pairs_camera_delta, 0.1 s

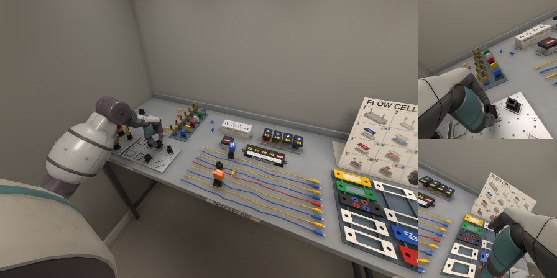R 480 140 359, 0 76 64, 59 -52 62, 119, tips 21 -14 152, 30 130 154, 6 130 155. L -241 11 775, 12 79 60, -34 60 -73, 9, tips 22 -36 153, 24 -76 155, 9 -56 78. Base. Head 36 40. Camera 561, 0 -77 -64

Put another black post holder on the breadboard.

R: position x=+0 y=+0 z=+0 | L: position x=+0 y=+2 z=+2 rotation rx=+0.0 ry=+0.3 rz=-0.7 grip=-9 thumb thumb_x=+1 thumb_y=-10 thumb_z=-3 index index_x=+1 index_y=+10 index_z=-3 middle middle_x=+0 middle_y=+0 middle_z=+0 | base forward=+0 left=+0 turn_left=+0.0
